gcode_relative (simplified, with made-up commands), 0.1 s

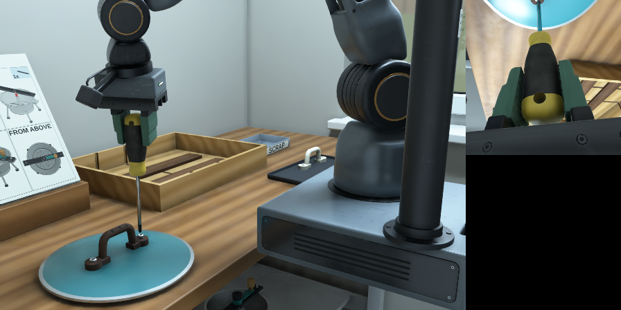R 360 269 208, 10 -16 -98, 92 39 3, 32. Base. Camera -207 797 368, 56 -79 -25, -81 -58 -1

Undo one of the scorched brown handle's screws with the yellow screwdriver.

G91 G1 X-0.8 Y0.0 Z0.0 A0.2 B0.3 C-11.6 S21.7
